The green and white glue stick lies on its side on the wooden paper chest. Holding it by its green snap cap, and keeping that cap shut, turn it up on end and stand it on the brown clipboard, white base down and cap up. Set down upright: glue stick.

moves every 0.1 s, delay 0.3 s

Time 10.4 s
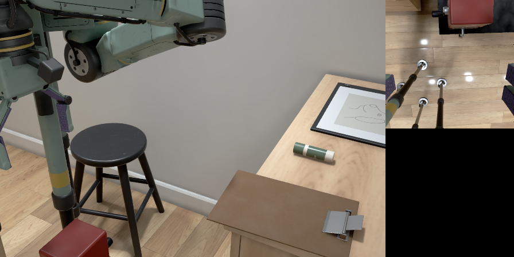C529 R441583389509599489449495414120e504548449

hold
R508501505
R521501511500500500496
R537502519499500499500
R549503526499500497490e531511539
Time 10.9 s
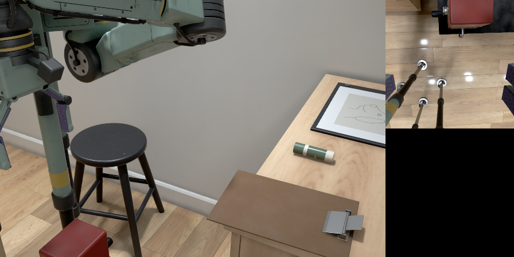C529 R442583389509599489449495414120e504548449

R556503530498499495500e531512545
R557502530498499494484e527508551
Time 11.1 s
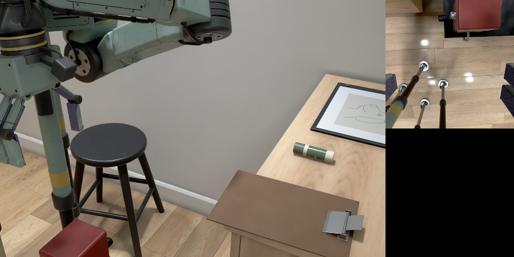C529 R447584392509599489449495414116e507548452

R559502531497499492500e522502558
R558502531497499491483e515495564
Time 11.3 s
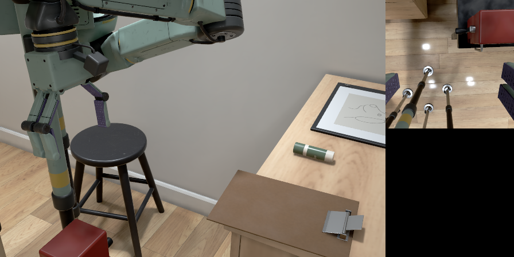C529 R458584398511599487449495414110e514551461

R557502530497499490500e510494565
R558502531497499489482
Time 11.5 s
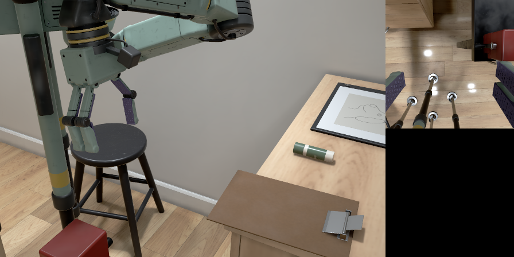C529 R471585405516598485449495414100e520553472

R559503531496499489500
R558504530496499490485e498506563
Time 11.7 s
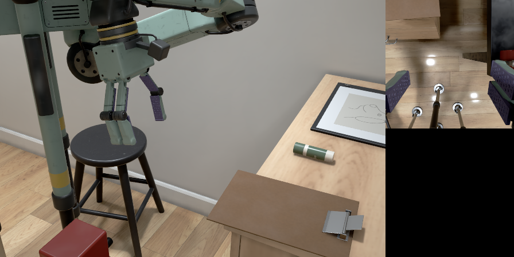C529 R483585411523596482449496414090e524552485

R558505530496498489500e494506564
R559506532496498489480
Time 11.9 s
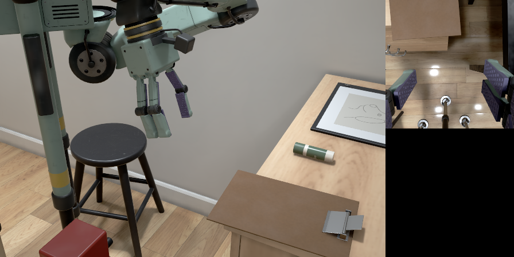C529 R495586418530593480449497414076e526553499

R557509531496499491500
R556511530497499492488
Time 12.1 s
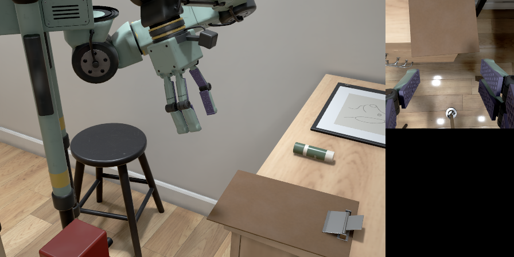C529 R508587424537590477450498413069e526555512

R556513529498499494500
R556517529499500496500e490535538
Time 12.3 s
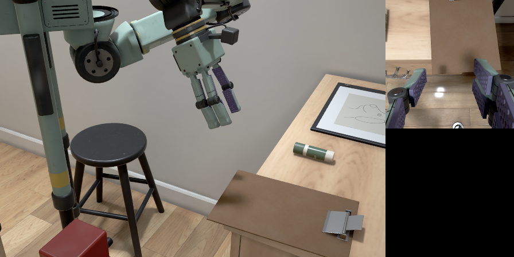C529 R520588431544586475451499413053e524558525

R554523529499500498500e489536533
R551529527
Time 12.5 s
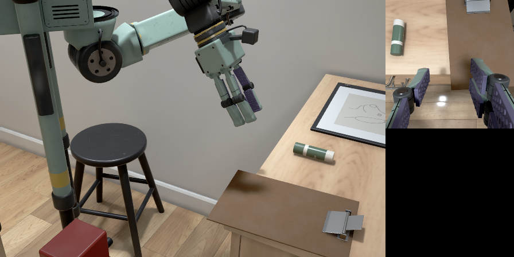C529 R535591439549583473451500413045e521567540

R543530523
R530527516
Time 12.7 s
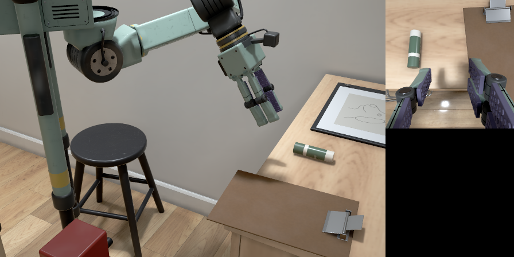C529 R543594443550582472451500413045e520571544

R516517508
R506508503
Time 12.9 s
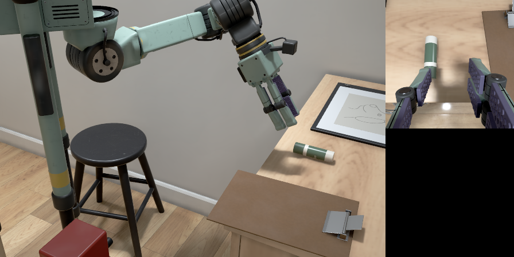C529 R554601449550582472451500413045e518578550

R502502500500499500500
hold
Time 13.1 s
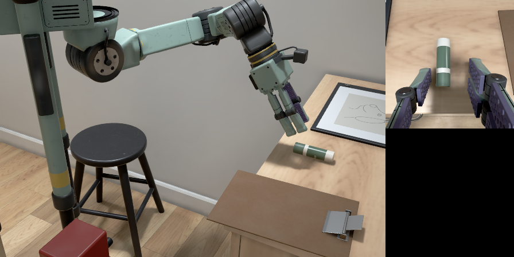C529 R559606452550582472451500413045e516582554

hold
R500504501
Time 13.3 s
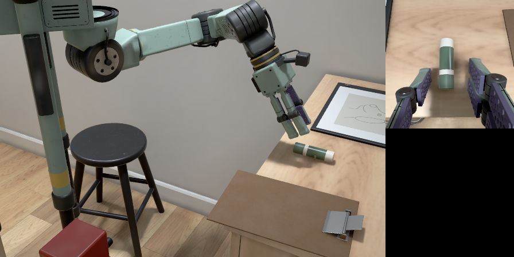C529 R560607453550582472451500413045e515584555

R501511503
R501517503
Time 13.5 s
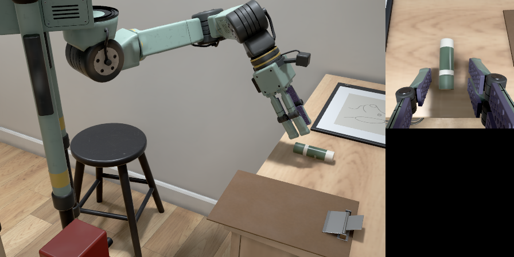C529 R560607453550582473452500412045e515584554

R500521502
R500520501
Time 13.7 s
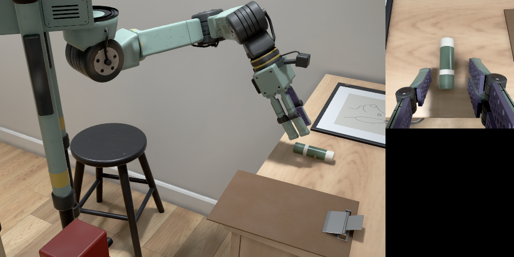C529 R560608453550582473452500412045e515584555

R500518501
R500512500
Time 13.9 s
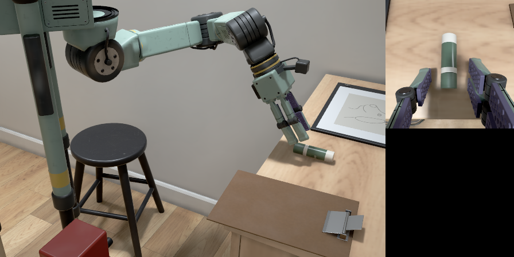C529 R561612454550582473452500412045e515586556

R500508500
R500504500
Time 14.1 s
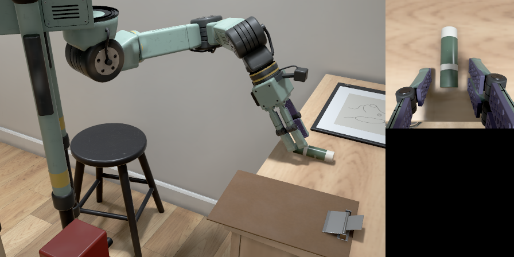C529 R561616454550582473452500412045e514589556

hold
hold
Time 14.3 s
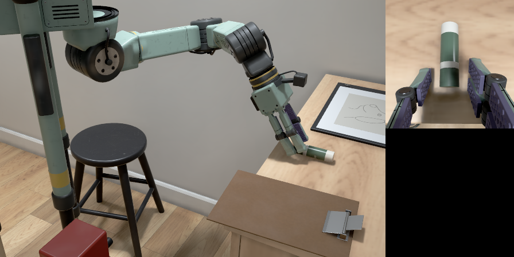C529 R561619454550582473452500412045e514590557

R500500500500500500460
R500500500500500500460
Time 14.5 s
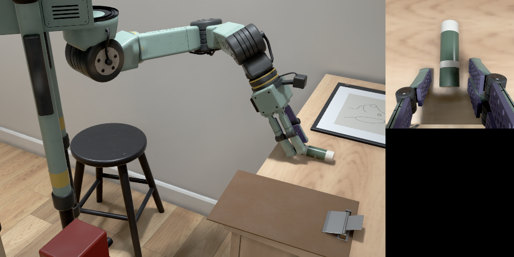C529 R561620454550582473452500412045e514591557

R500500500500500500460
R500500500500500500460
R500500500500500500466
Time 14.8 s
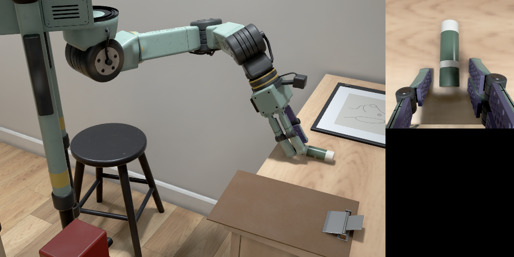C529 R561620454550582473452500412045e514591557

hold
hold
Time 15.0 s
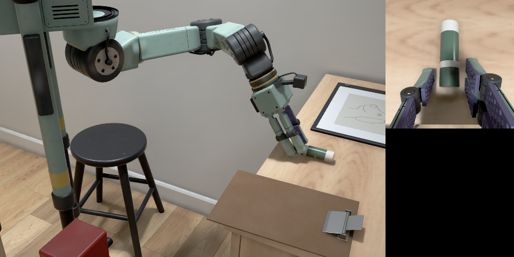C529 R561620454550582473452500412034e514591557

hold
hold
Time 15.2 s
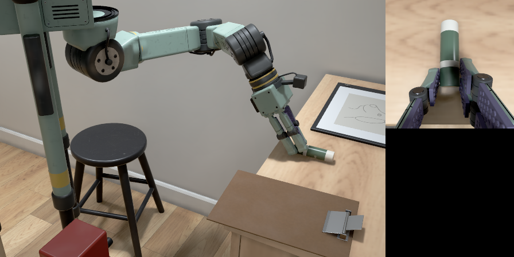C529 R561620454550582473452500412024e514591557

hold
hold
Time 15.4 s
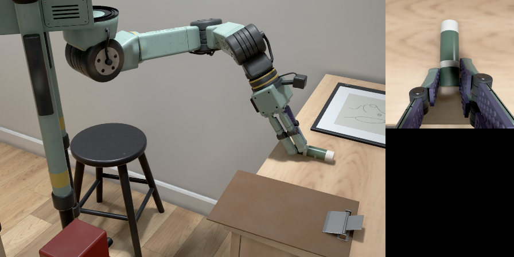C529 R561620454550582473452500412024e514591557

hold
R499491499498498501500
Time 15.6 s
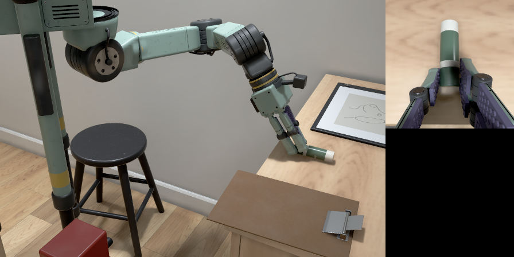C529 R561620454550582473452500412024e514591557

R499483497495496503500
R497478494489491507500
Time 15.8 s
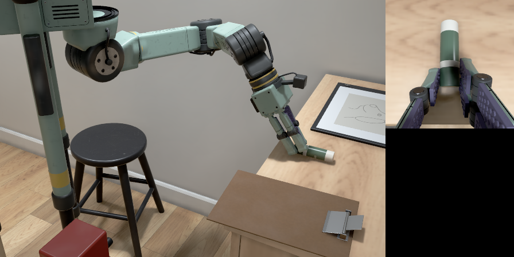C529 R561620454550582473452500412023e513591557

R496479491484486511500
R496480488482484513500
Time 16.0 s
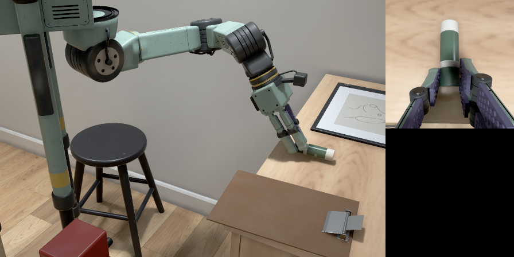C529 R560617453550582472454498411023e514591557

R495481485482484514500
R494483484482484515500
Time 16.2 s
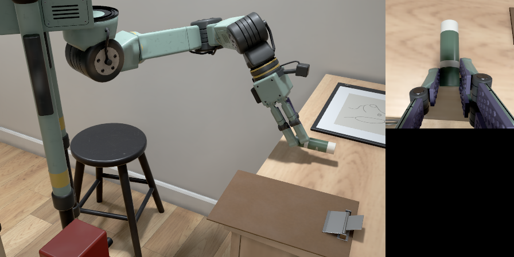C529 R560613452547582468461487409023e514590556

R492485482483485515500
R492486480484485516500
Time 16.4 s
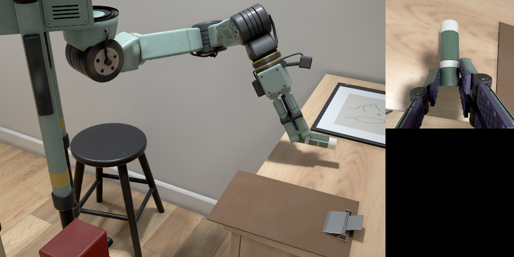C529 R559608449543582463474471408023e515592555

R492487479484485516500
R491489478485485517500e508512485
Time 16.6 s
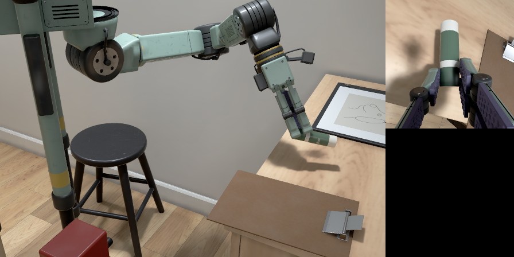C529 R557605446539581457490457410023e516594553

R491490477485485518500
R491492477486485519500
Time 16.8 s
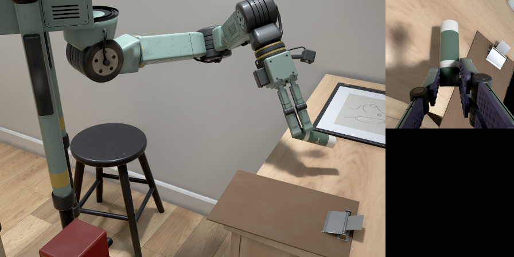C529 R556602441534580451505447416023e518595550

R491493477486485520500
R490494476487486520500
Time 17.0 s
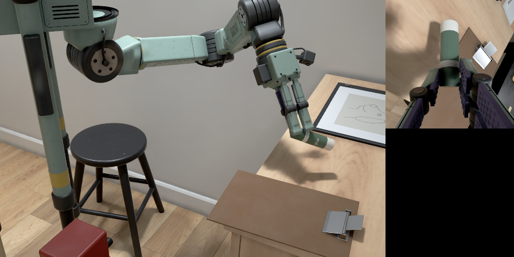C529 R554600437529579446521439423023e520597547

R490495476488486520500
R491497478489486521500
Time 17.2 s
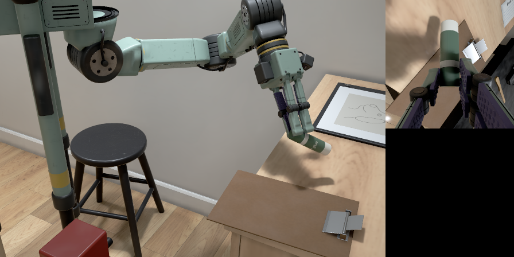C529 R552598432525577441538436433023e521599543

R491499479489487522500
R492500479489487523500
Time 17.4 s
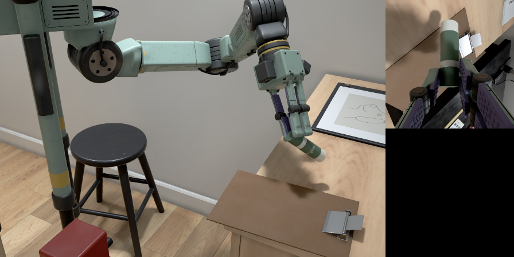C529 R550597427520574436554438444023e523601540

R492501481490488523500
R492502483491488523500
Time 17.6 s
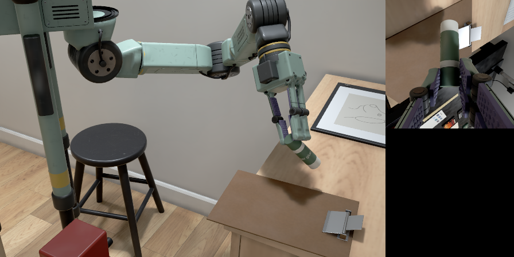C529 R548596422515572432569444455023e524603537

R493503485492488523500
R494505486493489524500e497522491
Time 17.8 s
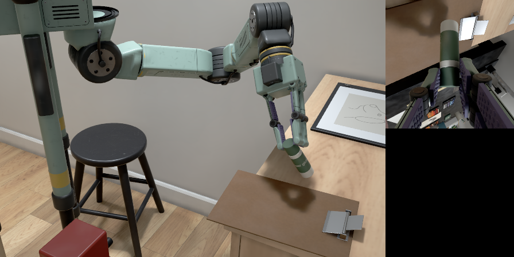C529 R546596417509569428582454466023e524606534

R496507489493490524500
R497509492495492520500
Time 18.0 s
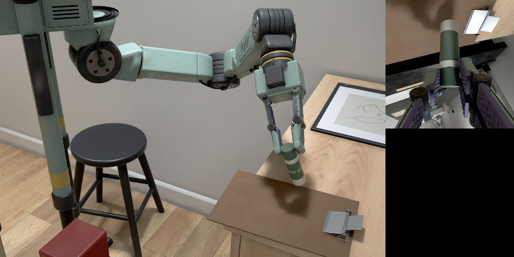C529 R544597414504565424591467477023e524609532

R497510495496494514500
R498506497498497508500
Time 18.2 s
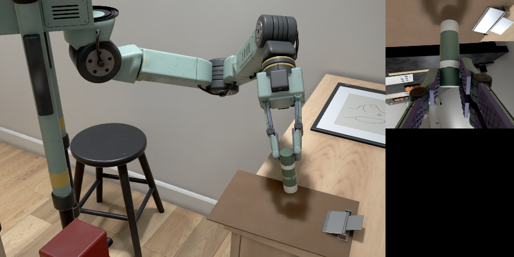C529 R543598411499561421597483485023e524613530

R500502499
hold
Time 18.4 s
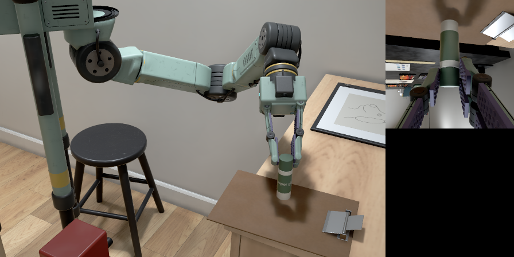C529 R543600410495558419600496491023e523617529

hold
R500505501
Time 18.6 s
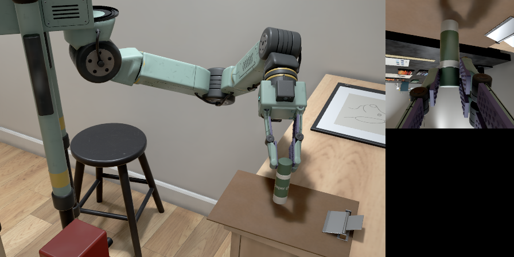C529 R542601409494557418600500493023e522619529

R500510501500500499500
R500510500
R499508500
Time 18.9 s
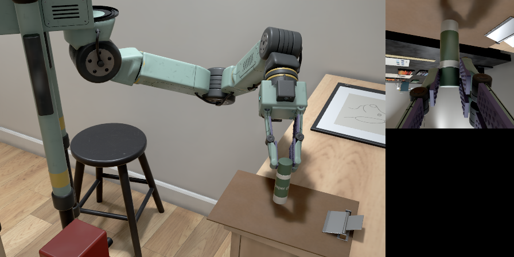C529 R542601409494557418600500493023e522619528

R499505500
R500503500
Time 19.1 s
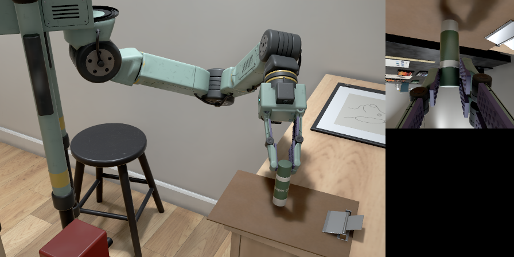C529 R542603409494557418600500493023e521621529

R500502500
hold
